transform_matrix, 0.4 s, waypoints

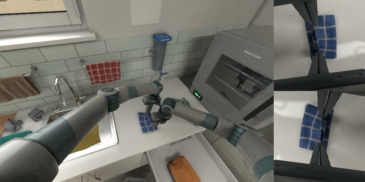R 509 -100 934, -1 22 -98, 33 -92 -21, 3. L 624 -55 935, -14 17 -97, -33 92 21, 3. Base. Head 3 45. Camera 138 2 1669, 70 4 -71, 5 -100 0
right matrix: 0.944 0.330 -0.011 0.509 0.324 -0.920 0.220 -0.100 0.062 -0.211 -0.976 0.934; gripper: 0.003
left matrix: -0.933 -0.331 -0.140 0.624 -0.352 0.919 0.174 -0.055 0.071 0.212 -0.975 0.935; gripper: 0.003
base: 0.000 0.000 0.000
head: 0.054 0.784

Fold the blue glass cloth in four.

right matrix: 0.940 0.340 0.000 0.513 0.334 -0.923 0.192 -0.110 0.066 -0.181 -0.981 0.934; gripper: 0.016
left matrix: -0.933 -0.333 -0.139 0.628 -0.354 0.920 0.170 -0.065 0.071 0.208 -0.976 0.935; gripper: 0.016
head: 0.061 0.784
